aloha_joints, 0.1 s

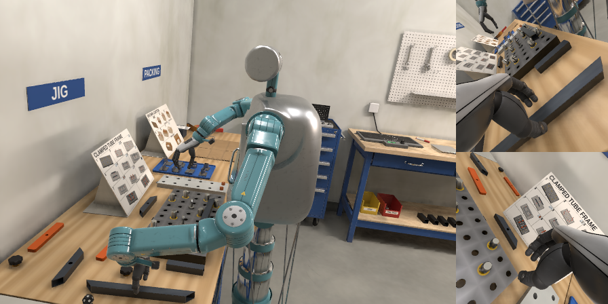R joints 66 69 -88 135 35 -58 59, 381 -220 168, 0 0 -100, 94 35 0, 30, tips 15 24 124, 24 70 125, 7 70 125. L joints 8 55 -9 75 94 -83 -98, 341 436 46, 0 0 -100, -8 100 0, 42, tips 15 -18 125, 24 -75 126, 7 -75 125. Torso joints 430. Base. Camera 47 1239 733, 9 -95 -30, -99 -12 10
[0.142, 0.960, -0.158, 1.312, 1.640, -1.453, -1.714, 0.44, 0.015, -0.018, 0.125, 0.024, -0.075, 0.126, 0.007, -0.075, 0.125, 1.155, 1.204, -1.539, 2.349, 0.614, -1.004, 1.028, 0.32, 0.015, 0.024, 0.124, 0.024, 0.070, 0.125, 0.007, 0.070, 0.125, 0.430, 0.000, 0.000, 0.000]

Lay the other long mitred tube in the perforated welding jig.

[0.158, 0.931, -0.179, 1.261, 1.620, -1.439, -1.751, 0.37, 0.015, -0.020, 0.125, 0.024, -0.074, 0.126, 0.007, -0.074, 0.125, 1.155, 1.204, -1.539, 2.348, 0.614, -1.003, 1.028, 0.31, 0.015, 0.024, 0.124, 0.024, 0.070, 0.125, 0.007, 0.070, 0.125, 0.430, 0.000, 0.000, 0.000]
